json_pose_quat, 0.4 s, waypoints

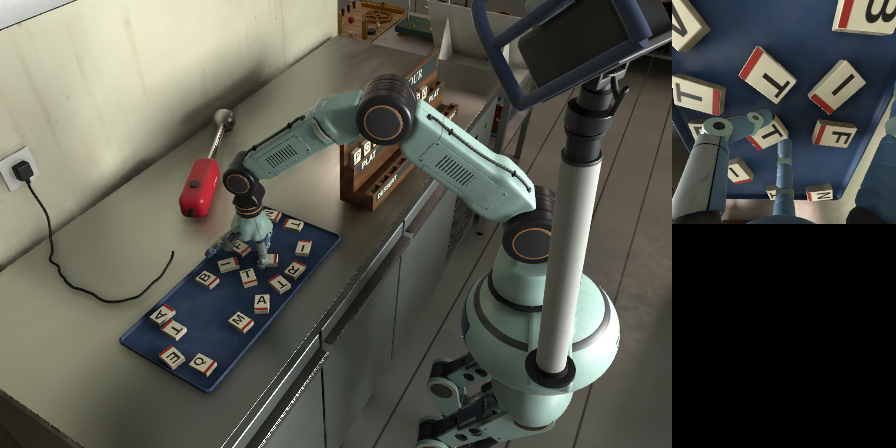R 568 50 21, 0 0 -100, 74 -68 0, 92, tips 0 -24 146, 98 57 127, -21 13 146. Base. Camera 97 905 971, 22 -71 -66, -96 -29 -1
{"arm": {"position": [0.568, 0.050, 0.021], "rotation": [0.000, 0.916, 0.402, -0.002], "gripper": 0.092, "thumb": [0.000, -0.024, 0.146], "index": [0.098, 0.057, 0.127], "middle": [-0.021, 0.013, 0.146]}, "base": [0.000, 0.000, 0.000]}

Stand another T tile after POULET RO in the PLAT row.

{"arm": {"position": [0.489, -0.023, 0.129], "rotation": [-0.094, 0.929, 0.354, 0.050], "gripper": 0.077, "thumb": [0.000, -0.019, 0.144], "index": [0.097, 0.056, 0.126], "middle": [-0.015, 0.005, 0.143]}}
